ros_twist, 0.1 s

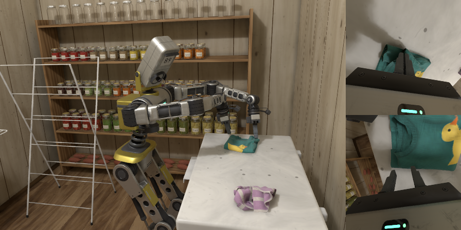R 426 224 923, 21 23 -95, 19 -96 -19, 40. L 578 234 894, 15 -33 -93, 21 -91 36, 3. Base. Camera 724 -1401 1535, -35 89 -30, 93 36 -4

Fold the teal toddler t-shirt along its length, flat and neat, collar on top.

right_twist: {linear: {x: 0.013, y: 0.039, z: -0.062}, angular: {x: 0.04, y: -0.11, z: 0.19}}
right_gripper: {position: 0.040}
left_twist: {linear: {x: 0.000, y: 0.000, z: 0.000}, angular: {x: 0.00, y: 0.00, z: 0.00}}
left_gripper: {position: 0.005}
cmd_vel: {linear: {x: 0.000, y: 0.000}, angular: {z: 0.00}}
